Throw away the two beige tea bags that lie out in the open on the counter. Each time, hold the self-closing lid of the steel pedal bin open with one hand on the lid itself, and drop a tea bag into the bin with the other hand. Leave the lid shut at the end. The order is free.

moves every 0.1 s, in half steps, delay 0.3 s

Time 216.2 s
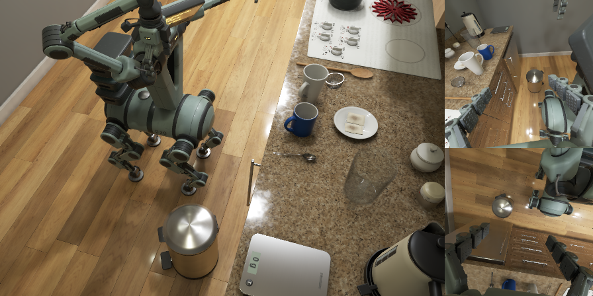C553 R451691475501600500528500596116e376671478 L516689565494553415400498505116e527729661

hold
R500494500 L500494500
R500482500e500482500 L500482500e500482500
R500466500e500464500 L500466500e500464500
R500454500e502456499 L498452501e499454498
R500450500e502458501 L500450500e501452496
R500456500e502460501 L500458500e501458498
R500464500e500462500 L500464500e500464500
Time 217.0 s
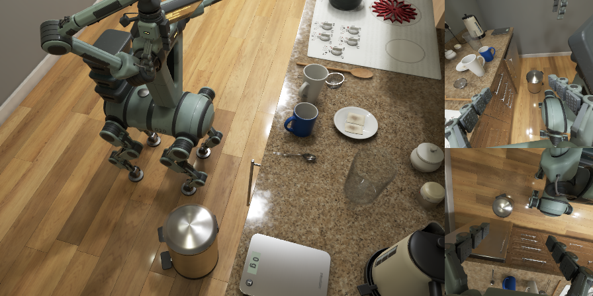C553 R451685475501600500528500596116e376666478 L516683565494553415400498505116e527724661

R500468500e498464499 L500468500e499466502
R500476500e495466497 L500476500e498472507
hold
hold
hold
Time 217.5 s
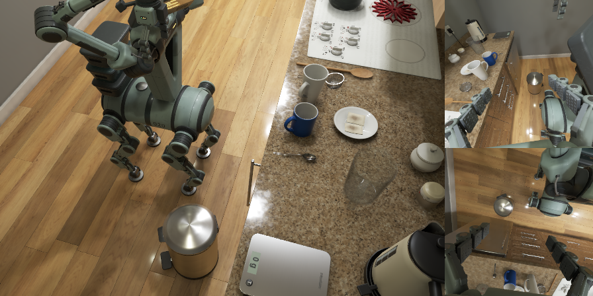C553 R451674475501600500528500596116e376655478 L516672565494553416400498505116e527713661

hold
hold
R525508479509510495496e517510464 L497528480508502500500
R556518460516520491492e538522426 L492558461515502502495
R581526455523516492500e558528408 L489576445519502503500
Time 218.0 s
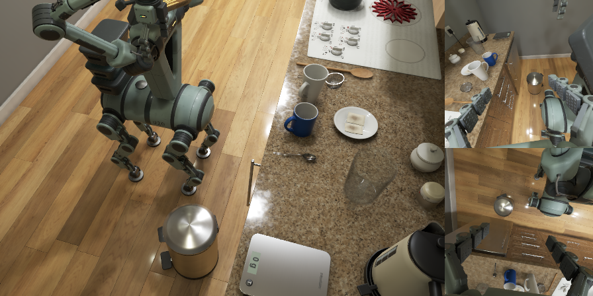C553 R451674475501600500528500596116e376653478 L516671565494553415400498505116e527711661

R595524468526508489488e572532406 L487584445521502501492
R601526475526502489500e570526429 L485586446523502500500
R603528476525498487487e564514454 L483586446521502503497
R604528478527496484500e560512461 L483586446521502501500
R602530479526496483497e556516462 L483586446520502499496
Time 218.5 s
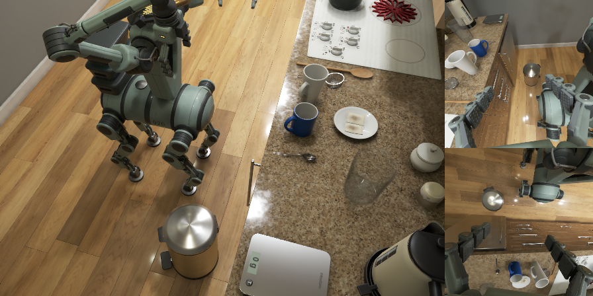C553 R470679466509598518538480590109e388659460 L513690553492566425400496507108e530713655

R599534469528498480500e552526463 L482586447518500499500
R595536462527502478495e545536461 L482586447517500502496
R582538451527508476500e533544460 L480586447516500500500
R566538437527514476495e516550460 L480586447516498498496
R540534425523522479500 L478584448516498498500
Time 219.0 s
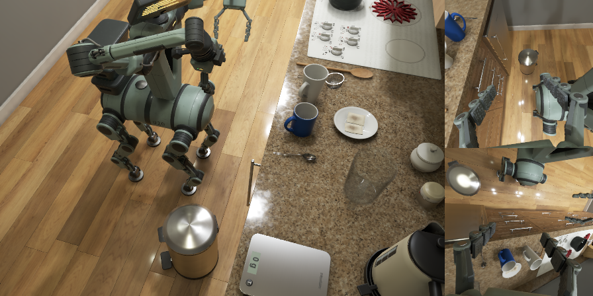C553 R498688458521588543531452582096e406663448 L508714538491579440400494507099e536714642

R515530417521528484495 L478584448514498498495
R492526417519530487500 L476586449512496499500
R479524421518530491494 L476586450512496497495
R471526429518532497500 L474586451509496495500
R471528437519532501494e461566486 L474586449507496496495
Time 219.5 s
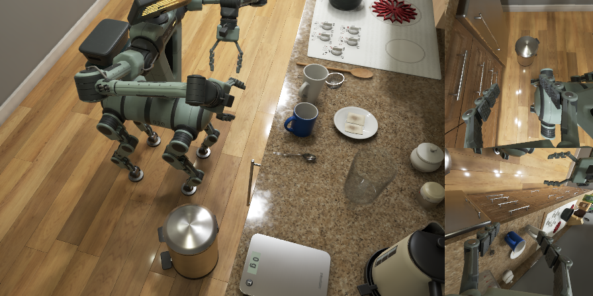C553 R510698439545570555534429562082e409677438 L502738523493588453400494504088e539718625

R475530447519530503500e468562490 L474586451505494497500
R481534451520530505496e475556492 L474586451503494495494
R488534456521530507500 L472586452501494496500
R492534456519528509496 L472584450500494494493
R492536456519528509500 L472586450498494494500
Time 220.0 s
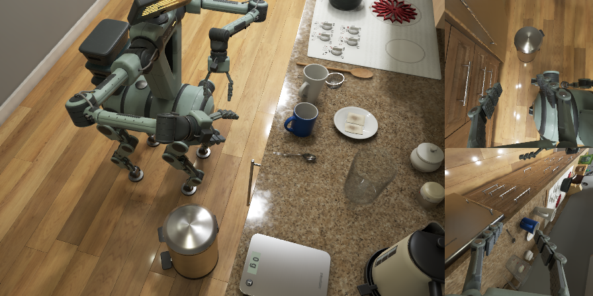C553 R503706421562559551548419535070e398697433 L495763509498592460400497500077e538725607

R492538455519530509497 L472586452494494493493
R492538455519530509500 L474586451492494494500
R490540455521530509497 L476586449490494494500
R486544456521530509500 L477586446486496493500
R482544457521528507497 L478584448483496492500
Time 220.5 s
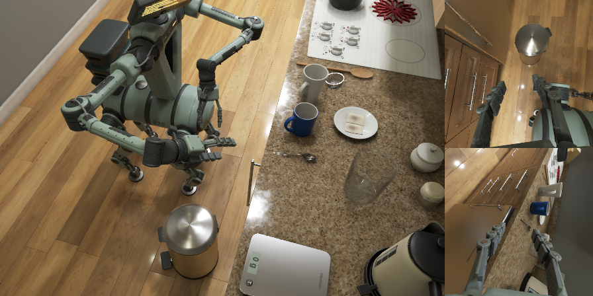C553 R501716408571555543560420503061e393702433 L487788495505591459400503495060e533736591

R480546458522528506500 L482584447482498495500
R476552459523528508500 L484584442480500495500
R474554464523528508500 L489582443480502495500
R470554467524528506495 L492576446481504497500
R467558470524526506500 L496564455481504499500e472542497
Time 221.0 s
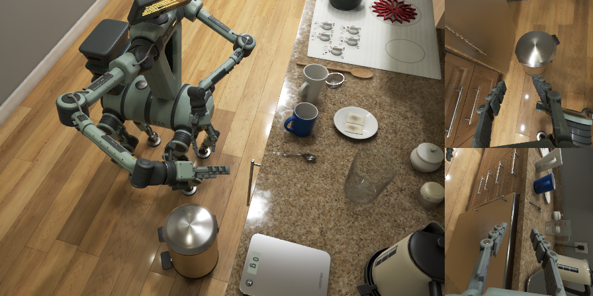C553 R496728396579552534561427469054e389699435 L481812480512585448401508491060e524751581

R468556473522524506500 L499548465485504500500
R479534485514514505500 L503526481492502500500
R493510496504504501500
hold
hold
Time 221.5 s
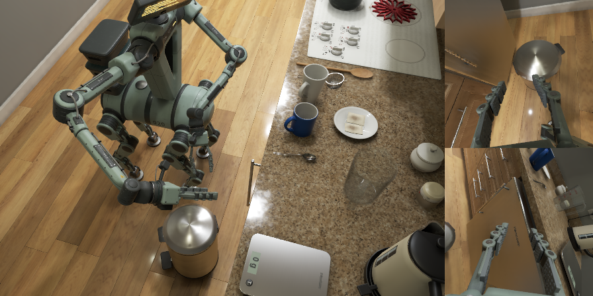C553 R488744387583549526554441440049e385698437 L478829468512576436401509493060e515764578

hold
hold
hold
L502500499
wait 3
R510520491504508514500
R518540483509514527497
R521550484512516530500
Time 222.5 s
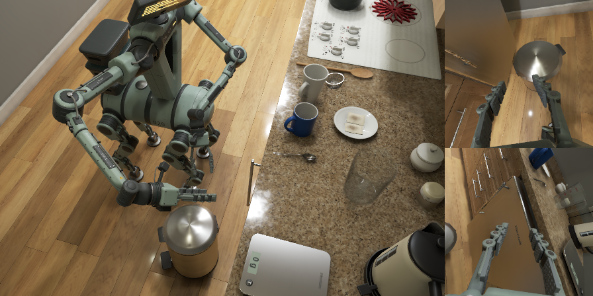C553 R487744387583549526553442439049e385698437 L479829468511575435401509493060e515765579

R519554487512518530500e534500487
R516558490512520528500
R514566492514520527500
R510572489517520524500
R505578488518522520497
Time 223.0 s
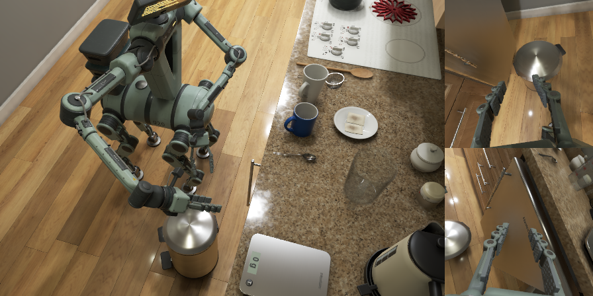C553 R492754384573565521556459428046e392699434 L479829468512575435401509493060e515765579

R500582484519526516500
R496584478520526513500
R494588477521526509500
R492592477522528504497
R493592481523528502500
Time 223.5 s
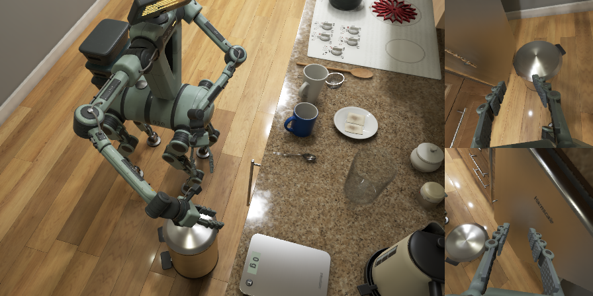C553 R494775381562576519546484413043e400709430 L479829468512575435401509493060e515765579

R495594489523526500500
R495598497522526498500
R492596502524526498497
R485592506524528498500
R479590508522528498500
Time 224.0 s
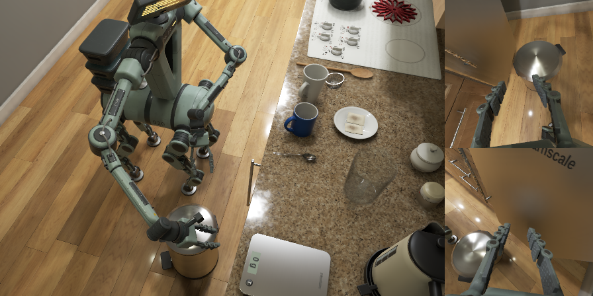C553 R492803376565574521520510403040e406735430 L479829468512575435401509493060e515765579

R469586508520528499500
R461580510518530499500
R454574512518530497500
R448572514519530495500
R443570518519530495500
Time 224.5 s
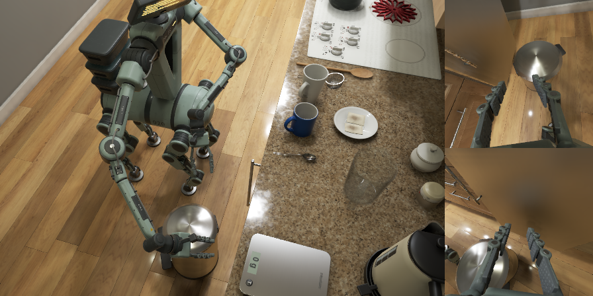C553 R487827377571568519497530405037e407747433 L479829468511575435401509493060e515765579

R439566521519530493500
R436560525518530491500
R433558528518528489500
R430552531517528487500
R426548534517528485500
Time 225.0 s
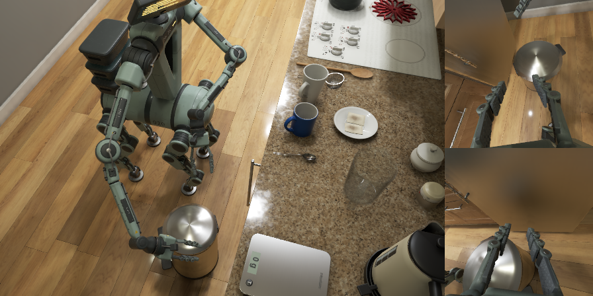C553 R472846382578561509473548417037e399757439 L479829468511575435401509493060e515765579

R423542535517528485500
R419538538517528485500
R419534545517528485500
R422530550519526485500
R425526553521526484500
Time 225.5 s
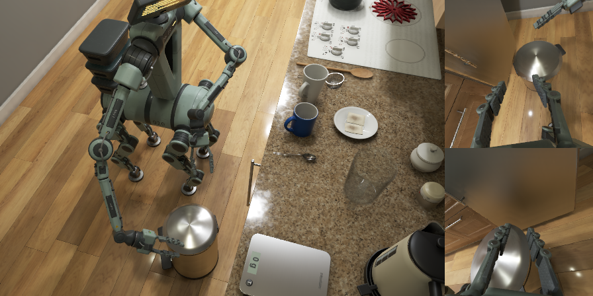C553 R451860391586550496459565436037e387768451 L479829468511575435401509493060e515765579

R428524557521524486500
R434522561523524486500
R439522564522524484500
R442522568521524484500
R445522567519524487500
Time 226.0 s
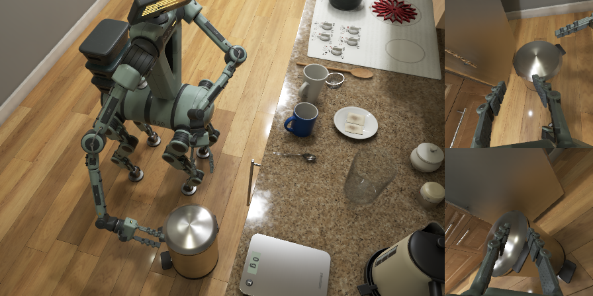C553 R429869405590540481456581461037e376775465 L479829468511575435401509493060e515765579

R455520558515520488500
R466516544512516491500
R482510526507510496500
hold
hold
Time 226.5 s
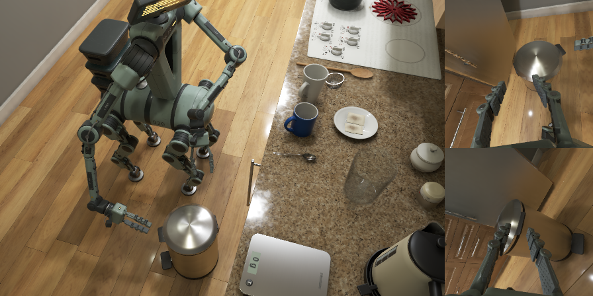C553 R413874423589532467462592487037e368779481 L479829468512575435401509493060e515765579

hold
hold
hold
Re501508512
Re503516526
Re504518530
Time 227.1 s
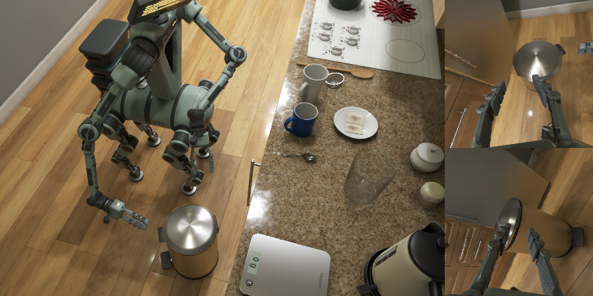C553 R411876426588532465463593491037e367780484 L479829468512575435401509493060e515765579

Re508518529
Re510518528
Re511520526
Re513520525
Re517520524
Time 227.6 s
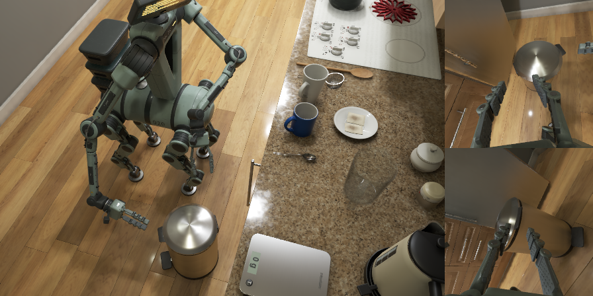C553 R411876426588532465463593491037e369784490 L479829468512575435401509493060e515765579

Re520520521
Re522522519
Re524522518
Re527520516
Re528520513
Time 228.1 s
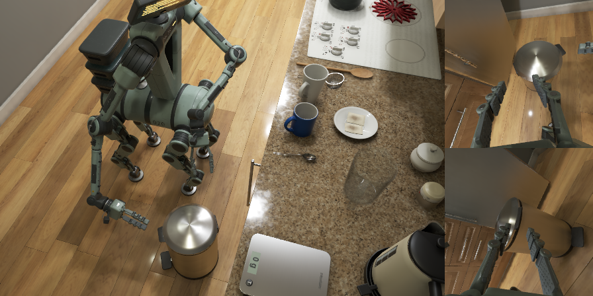C553 R411876426588532465463593491037e373789497 L479829468512575435401509493060e515765579

Re529520509
Re531518506
Re530516504
hold
hold
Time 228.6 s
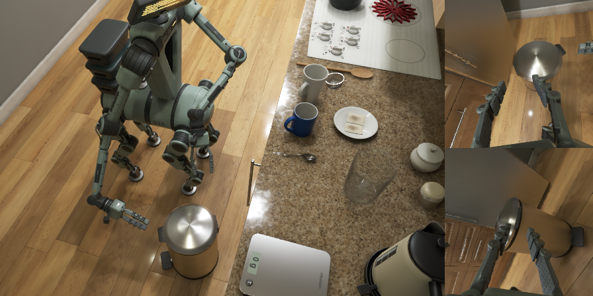C553 R411876426588532465463593491037e380794501 L479829468512575435401509493060e515765579

hold
R524506487
R545512475
R555516473500498500500
R550518478
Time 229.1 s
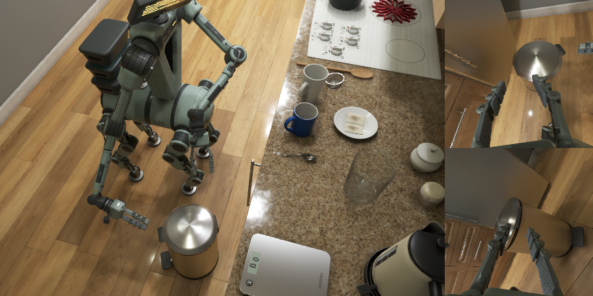C553 R412876426588532465463593491037e385797501 L479829468512575435401509493060e515765579

R540514481
R530512488500500500463
R517506493
R505504497
R500502500
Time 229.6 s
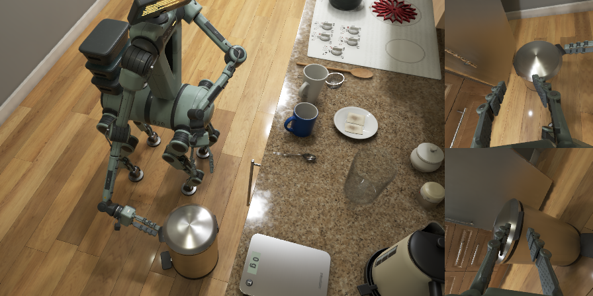C553 R424880420588531465464593491037e391798494 L479829468512575435401509493060e515765579

hold
hold
hold
hold
hold
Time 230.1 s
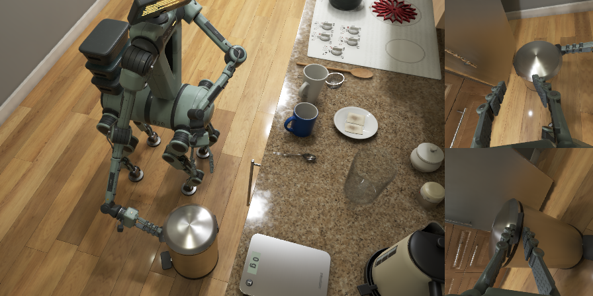C553 R426881419589531465464593491011e392798492 L479829468512575435401509493060e515765579

hold
R500502500499500502500
hold
R500498500
R500478500496500507500e491512558
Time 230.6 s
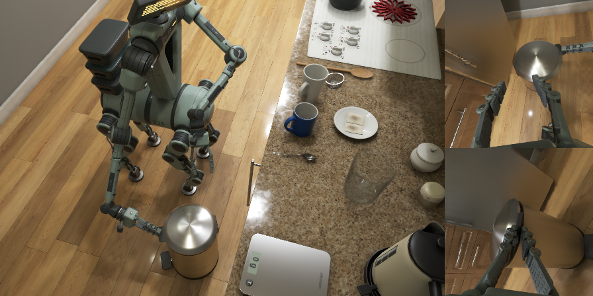C553 R426881419589530465465593492009e392798492 L479829468512575435401509493060e515765579

R502456501495500514500e481512590
R507442502493500514500e474502590
R509438504493500512500e472496574
R514434505495498514500e474492565
R520430505493498514500
R524430506493498514500
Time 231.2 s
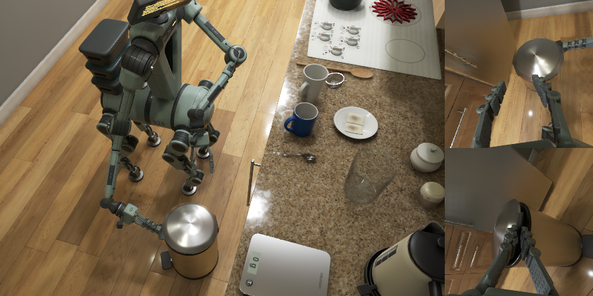C553 R427872419586536465458590491008e388799507 L479829468512575435401509493060e515765579

R529430509493498514500
R536428509494498516500
R540430510494498516500e479486529
R545434513494498516500e485488521
R549436514494496516500e487490512
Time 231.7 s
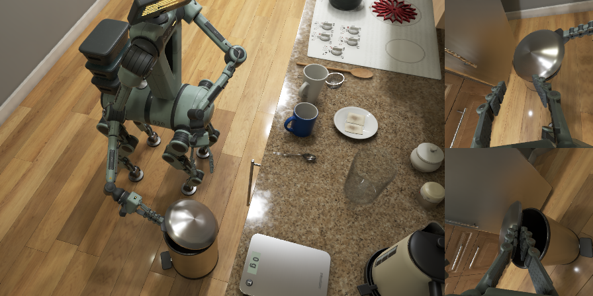C553 R433853420581546463447584488006e381795523 L479829468512575435401509493060e515765579

R556438514496496516500e493494504
R560442515498498515500e504502499
R562448516499500513500
R564452516499500511500
R564458516498502509500
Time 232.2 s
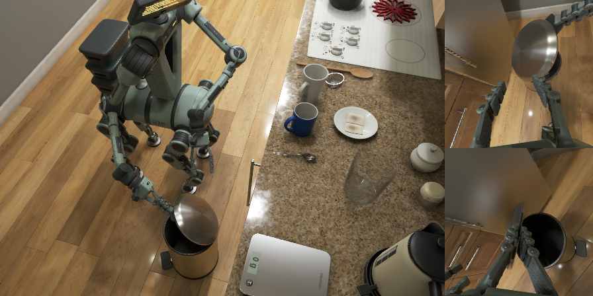C553 R446834423572557461433573483005e377792528 L479829468512575435401509493060e515765579

R566462515498502507500
R564468516500502506500
R562474514500502506500
R559480513500502506500
R553484513500502506500
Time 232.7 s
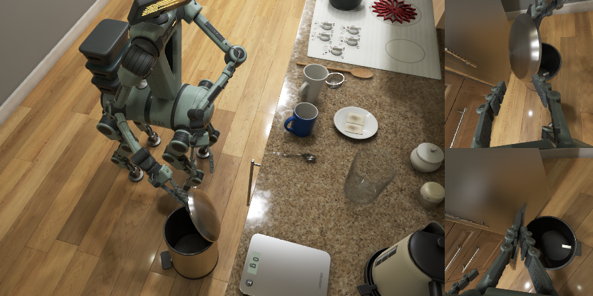C553 R462822427563566459423561481006e383796526 L479829468512575435401509493060e515765579

R531492508
R511498503
hold
hold
L501520481
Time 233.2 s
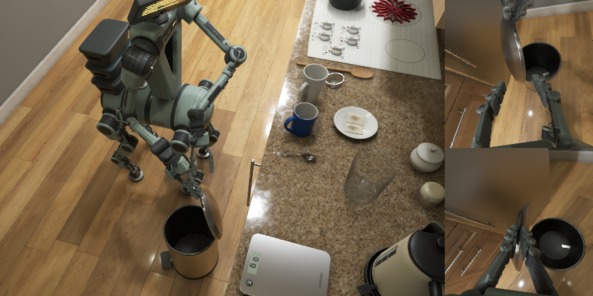C553 R476816431556571458417553479008e394801521 L479829468512575435401509493060e515765579

L503540464
L503548456
L505548455500498500490
L505540464
L503530474
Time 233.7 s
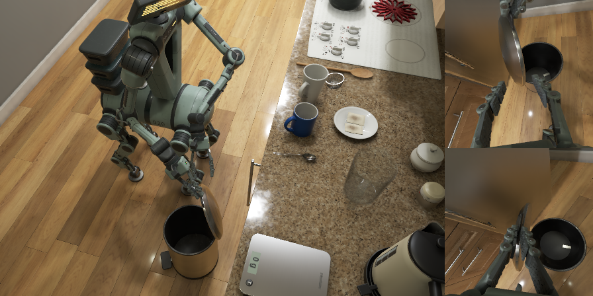C553 R476816431557571458418553479008e394801521 L479834464511575435401509493060e512766576

L503516487
hold
L500500500
L500500500500500500471
hold
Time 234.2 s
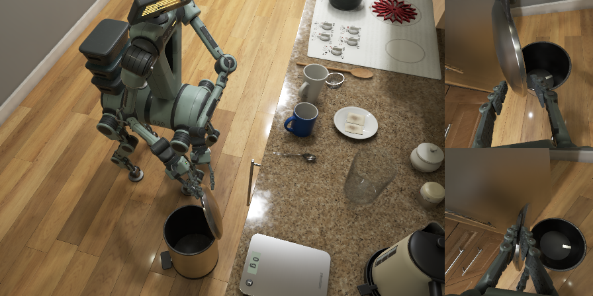C553 R476816431557571458418553479008e394801521 L480843455512575435401509492050e504770569

hold
hold
hold
hold
R502502499501502498534
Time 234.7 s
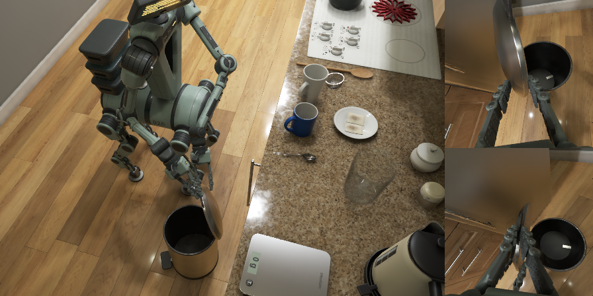C553 R476816431557571458418553479008e394801521 L481843455513575435401509491037e504770569

L495502497499506504500
hold
hold
hold
hold
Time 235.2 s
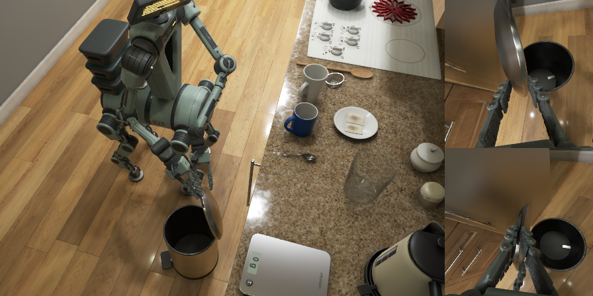C553 R476816431556571458418553479008e394801521 L481843455515575435401511489035e503770569

hold
hold
hold
hold
R486480510
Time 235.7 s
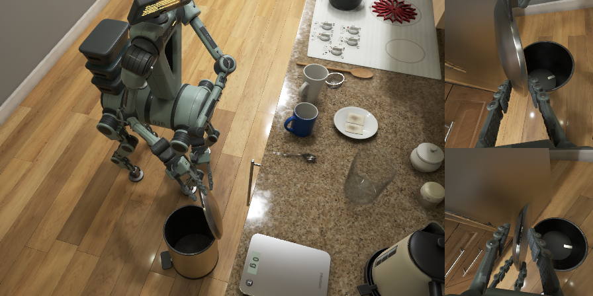C553 R476816431557571458418554480042e394801522 L481843455515575435401511490035e503770569

R475458521500498500500
R491438521499492498500
R518424514499484496500
R545418505501478498500
R562418500501474498500
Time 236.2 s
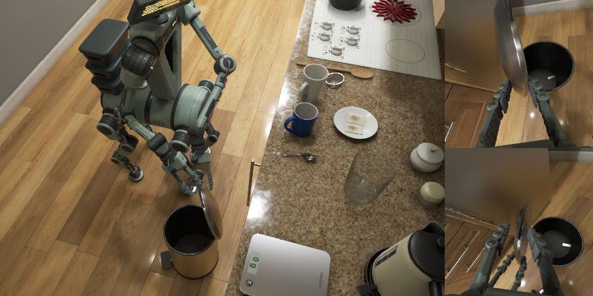C553 R473810434558570458419555479042e392800523 L481843455515575435401511490035e503770569

R570418498499474498500
R570420498500474500500
R572420499498476501500
R573420503498476501500
R572420505496476501500
